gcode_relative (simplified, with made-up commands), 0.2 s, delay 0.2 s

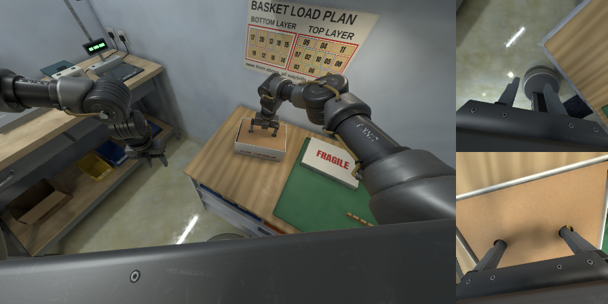R 665 -238 104, 0 0 -100, -32 -95 0, 110. L 442 240 220, 0 0 -100, 0 -100 0, 50. Base. Head -5 55. Camera 122 -6 725, 57 -5 -82, -8 -100 0

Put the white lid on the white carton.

T1 G91 G1 X0.2 Y0.1 Z16.8
T2 G91 G1 X4.1 Y-9.5 Z3.8 A1.4 B-1.6 C-4.0 S9.7
